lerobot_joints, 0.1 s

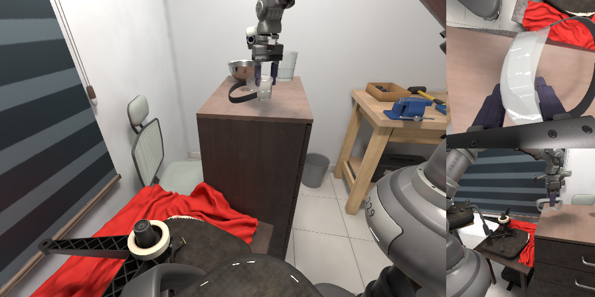R joints 22 41 -31 78 21 66 14, 458 -377 1230, 0 -1 -100, 94 35 0, 47. Torso joints 315. Camera 426 416 1434, 21 -82 -53, -97 -22 -4
{"j1.pos": 22.4, "j2.pos": 40.8, "j3.pos": -30.8, "j4.pos": 78.5, "j5.pos": 21.1, "j6.pos": 66.4, "j7.pos": 14.1, "grip.pos": 50, "t1.pos": 315.0}

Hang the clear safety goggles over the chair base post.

{"j1.pos": 15.6, "j2.pos": 38.4, "j3.pos": -29.7, "j4.pos": 82.4, "j5.pos": 20.2, "j6.pos": 64.2, "j7.pos": 17.5, "grip.pos": 39, "t1.pos": 315.0}
